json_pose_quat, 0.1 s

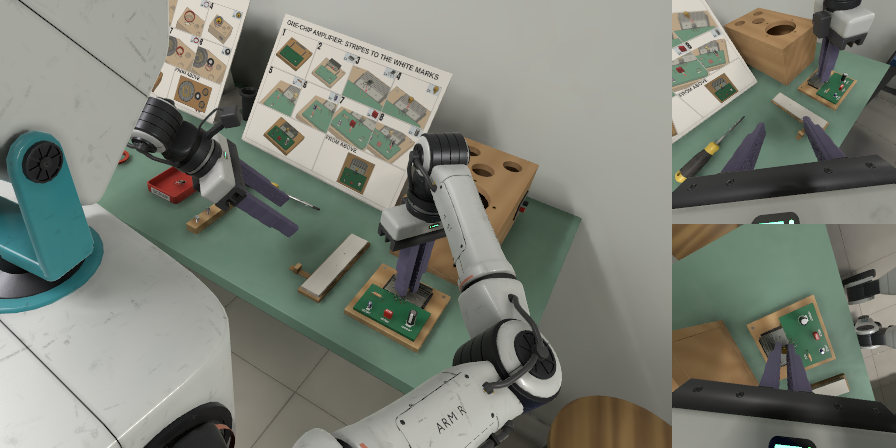R 555 -109 839, 0 0 -100, -89 45 0, 11. L 491 111 909, 57 -44 -70, -61 -79 0, 70. Base. Camera -27 -328 1469, 64 41 -65, 60 -79 9
{"right": {"position": [0.555, -0.109, 0.839], "rotation": [0.001, -0.523, 0.852, -0.001], "gripper": 0.011}, "left": {"position": [0.491, 0.111, 0.909], "rotation": [0.127, 0.871, -0.298, 0.369], "gripper": 0.070}, "base": [0.000, 0.000, 0.000]}

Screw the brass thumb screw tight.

{"right": {"rotation": [0.000, -0.524, 0.851, 0.000], "gripper": 0.026}}
